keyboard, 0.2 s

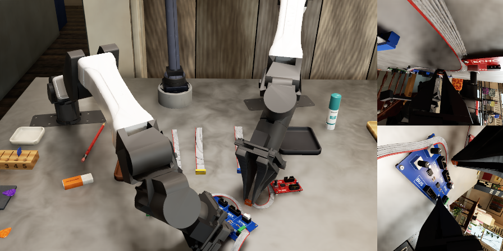R 74 534 529, 79 61 7, 56 -76 34, 0. L 125 535 611, -40 68 -61, 84 0 -55, 14. Camera 550, 0 52 86, 100 0 0

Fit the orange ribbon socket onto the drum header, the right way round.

L> d1 w2 i1 l1 x1
